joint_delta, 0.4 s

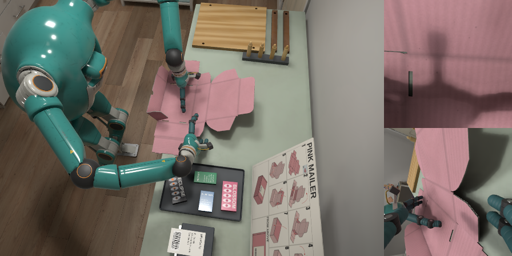R joints 70 62 -53 72 -38 57 -107, 597 -163 73, 13 89 -44, 32 -46 -83, 100, tips 0 -59 145, 12 58 147, -12 58 147. L joints 126 38 -120 100 -88 48 -4, 507 62 -2, 18 2 -98, 2 -100 -2, 126, tips 0 102 125, 12 -102 129, -12 -103 128. Torso joints 423. Base. Camera 692 -752 1095, -11 50 -86, 99 16 -3

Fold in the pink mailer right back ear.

R497518488597475428563501i500500500m500500500 L493492495496494498499500t500496504i500500500m500506504 B500500500
